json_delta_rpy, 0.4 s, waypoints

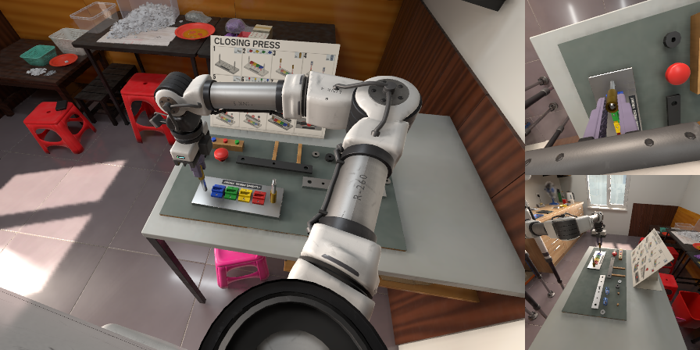R 595 301 917, 0 1 -100, 99 10 1, 17. Base. Camera 243 22 1414, 60 18 -78, 29 -96 0

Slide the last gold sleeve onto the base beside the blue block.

{"arm": {"position": {"x": 0.3, "y": 0.0, "z": -50.4}, "rotation": {"roll": -0.1, "pitch": 0.1, "yaw": 0.0}, "grip": 0.09}, "base": {"forward": 0.0, "left": 0.1, "turn_left": 0.0}}
